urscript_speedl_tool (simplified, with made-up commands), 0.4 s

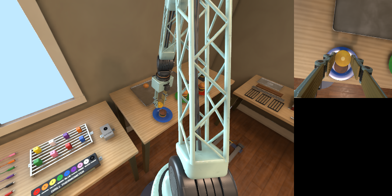R 97 665 635, -1 100 2, 82 0 57, 53. Camera 765, 0 69 72, 100 0 0

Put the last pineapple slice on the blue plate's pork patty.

speedl(in_tool([-0.019, -0.001, -0.001, 0.00, 0.00, 0.00]), a=5)
rq_move(179)
